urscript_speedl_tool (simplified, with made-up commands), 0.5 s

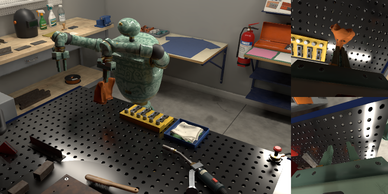R -554 795 1891, 4 97 -24, 55 17 82, 40. L -234 769 1670, -8 99 -15, -83 2 56, 3. Base. Camera 1026, 0 47 88, 100 -1 0

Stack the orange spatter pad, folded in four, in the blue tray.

right: speedl(in_tool([0.000, 0.000, 0.000, 0.00, 0.00, 0.00]), a=5)
right: rq_move(163)
left: speedl(in_tool([-0.041, -0.138, 0.004, 0.03, -0.01, 0.00]), a=5)
left: rq_move(255)
set_base([0.000, 0.000, 0.000])
